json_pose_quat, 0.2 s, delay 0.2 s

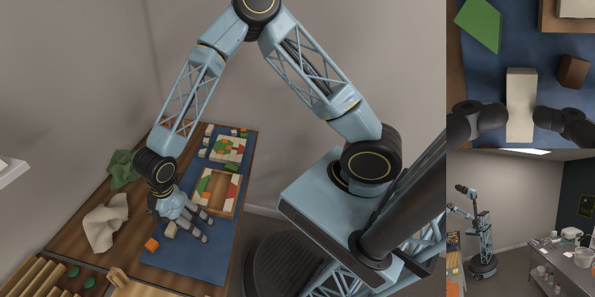R 384 482 36, -3 -2 -100, -84 -55 4, 22, tips 0 -24 158, 30 124 157, 0 22 160, -30 125 157. Camera 16 606 687, 56 -51 -65, -66 -75 3
{"arm": {"position": [0.384, 0.482, 0.036], "rotation": [0.019, 0.879, -0.477, -0.009], "gripper": 0.022, "thumb": [0.000, -0.024, 0.158], "index": [0.030, 0.124, 0.157], "middle": [0.000, 0.022, 0.160], "ring": [-0.030, 0.125, 0.157]}}

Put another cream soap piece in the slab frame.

{"arm": {"position": [0.383, 0.477, 0.062], "gripper": 0.007, "thumb": [0.000, -0.022, 0.157], "index": [0.030, 0.112, 0.167], "middle": [0.000, 0.018, 0.158], "ring": [-0.030, 0.112, 0.166]}}
